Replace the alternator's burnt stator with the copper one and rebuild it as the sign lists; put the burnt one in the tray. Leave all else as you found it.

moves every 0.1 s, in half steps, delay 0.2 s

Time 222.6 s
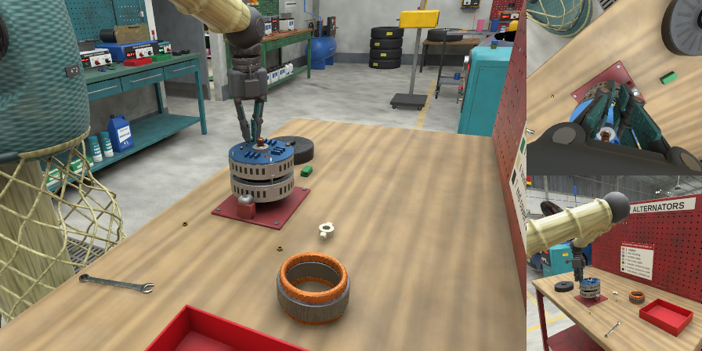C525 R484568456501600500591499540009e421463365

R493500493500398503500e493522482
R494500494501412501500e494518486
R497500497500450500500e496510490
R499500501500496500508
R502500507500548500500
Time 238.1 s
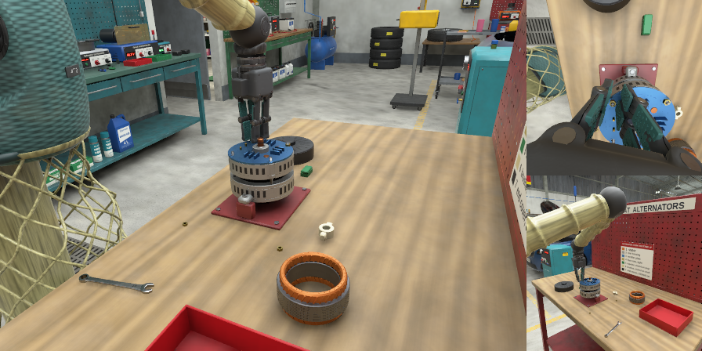C525 R487568456500600500574500432014e422457371

R489500503500396500500e497522483
R487500502499394501500e497522483
R489500500500396503500e495524482
R489498497500396503500e494522483
R490498496501398501500e494522483
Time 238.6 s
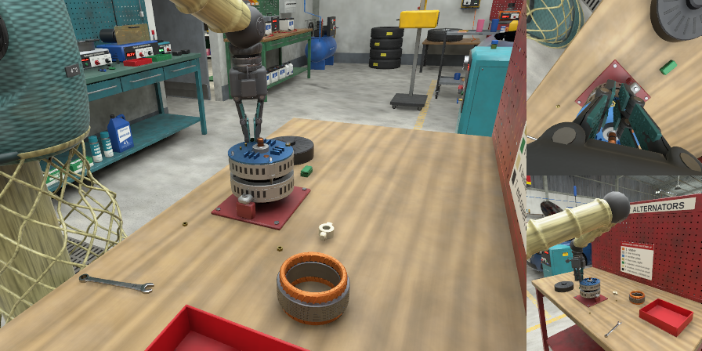C525 R485568456501600500599499513009e421462367

R491500494500398500500e493520482
R493500493500398500500e493518485
R496500493499412501500e496518487
R497500497499450501500e498510493
R499500501500496500508
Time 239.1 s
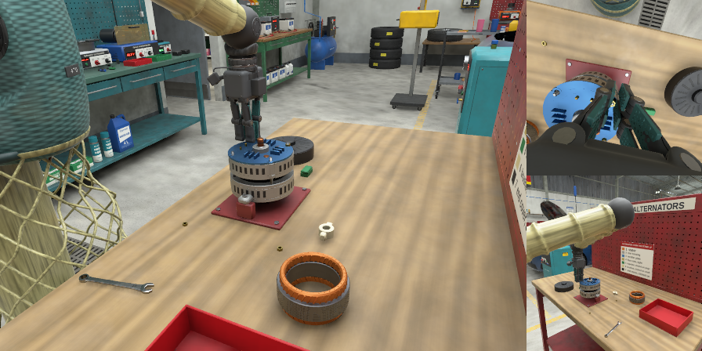C525 R483568455501600501545499589009e419467362

R502500507500548500500
R503500508500584500500e506486514
R506498508500600500500e506486514
R507498507500604500500e507482515
R510498507500604500500e509478520
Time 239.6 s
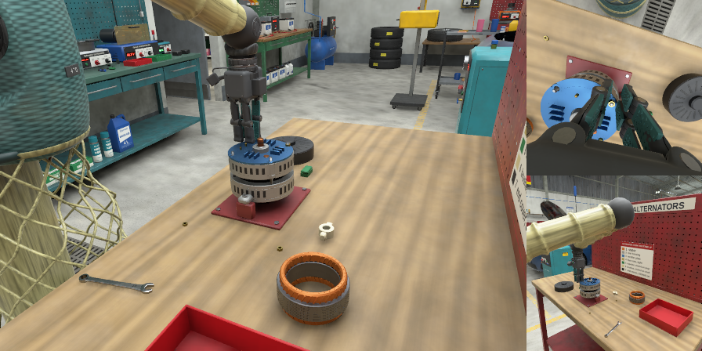C525 R483568455500600500563500578017e420466363

R510500507500604500500e506480517
R509500503500604500500e505480515
R510498501500604497500e503478514
R510498498500604497500e502478516
R508500497500600500500e502478516
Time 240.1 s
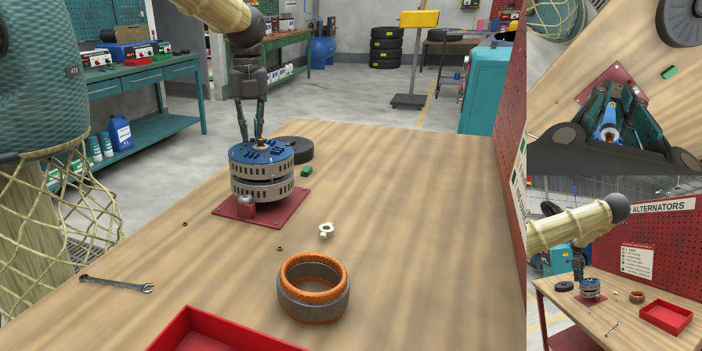C525 R486568456500600500600500491017e421460368

R507498496500584500500e500482511
R504498499500546500500e502490507
R500500500500498500489
R494500503500448500500
R490500504500414500500e498522487
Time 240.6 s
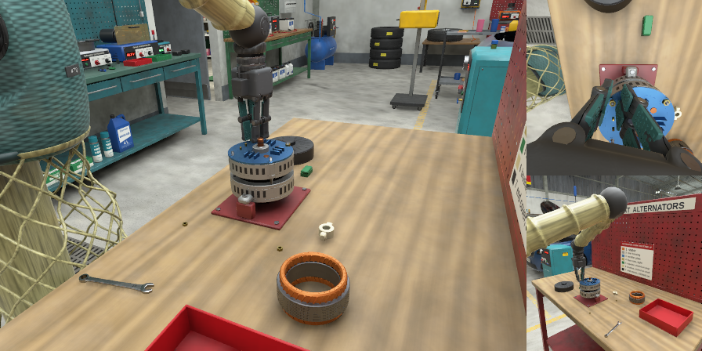C525 R487568456500600500572500431017e422457370

R487500504500398500500e498530482
R489500503499394501500e498526482
R487500502500394503500e497522483
R489500500500394503500e495520485
R489500497501396501500e494522483
